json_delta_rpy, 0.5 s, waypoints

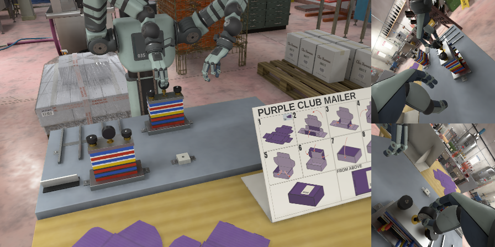R 422 -2 197, 0 0 -100, 100 -1 0, 14, tips 13 25 104, 20 51 106, 5 52 105, -8 36 47. L 442 192 200, 0 0 -100, -42 91 0, 40, tips 13 -13 105, 20 -65 105, 6 -66 105, -8 -34 55. Base. Camera 1526 -210 648, -84 22 -49, 28 96 -4

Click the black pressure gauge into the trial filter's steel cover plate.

{"right": {"position": {"x": -0.6, "y": 0.0, "z": 0.5}, "grip": 0.01, "thumb": {"thumb_x": 1.8, "thumb_y": 15.7, "thumb_z": -4.9}, "index": {"index_x": -1.4, "index_y": -8.3, "index_z": -3.3}, "middle": {"middle_x": -0.3, "middle_y": -5.0, "middle_z": -2.3}, "ring": {"ring_x": 0.0, "ring_y": 0.0, "ring_z": -0.1}}, "left": {"position": {"x": -0.5, "y": 0.0, "z": 0.3}, "grip": 0.49, "thumb": {"thumb_x": 0.7, "thumb_y": -0.3, "thumb_z": -0.2}, "index": {"index_x": 0.0, "index_y": -0.6, "index_z": 0.0}, "middle": {"middle_x": 0.0, "middle_y": 0.1, "middle_z": 0.0}, "ring": {"ring_x": 0.0, "ring_y": 0.1, "ring_z": -0.8}}, "base": {"forward": -0.1, "left": -0.1, "turn_left": 0.0}}
